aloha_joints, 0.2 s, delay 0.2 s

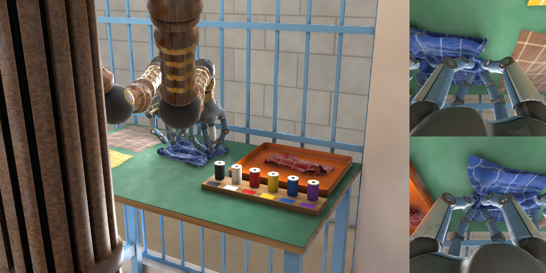R joints -38 29 15 70 -10 -90 -22, 703 73 30, 13 0 -99, 69 71 9, 27, tips 0 -24 178, 24 0 178, 0 23 179, -23 0 179. L joints -45 28 65 87 -23 -91 -65, 702 239 29, 14 0 -99, -71 70 -9, 27, tips 0 23 179, 24 0 179, 0 -23 179, -24 0 179. Torso joints 515. Base. Camera -643 -750 618, 80 50 -33, 52 -85 -2
[-0.791, 0.491, 1.135, 1.518, -0.401, -1.591, -1.137, 0.14, 0.000, 0.023, 0.179, 0.024, 0.000, 0.179, 0.000, -0.023, 0.179, -0.024, 0.000, 0.179, -0.657, 0.498, 0.263, 1.221, -0.175, -1.579, -0.392, 0.14, 0.000, -0.024, 0.178, 0.024, 0.000, 0.178, 0.000, 0.023, 0.179, -0.023, 0.000, 0.179, 0.515, 0.000, 0.000, 0.000]

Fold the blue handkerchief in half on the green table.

[-0.822, 0.468, 1.143, 1.571, -0.366, -1.584, -1.131, 0.14, 0.000, 0.023, 0.179, 0.024, 0.000, 0.179, 0.000, -0.024, 0.179, -0.024, 0.000, 0.179, -0.667, 0.474, 0.253, 1.278, -0.190, -1.575, -0.381, 0.14, 0.000, -0.024, 0.178, 0.024, 0.000, 0.178, 0.000, 0.024, 0.179, -0.023, 0.000, 0.179, 0.515, 0.000, 0.000, 0.000]
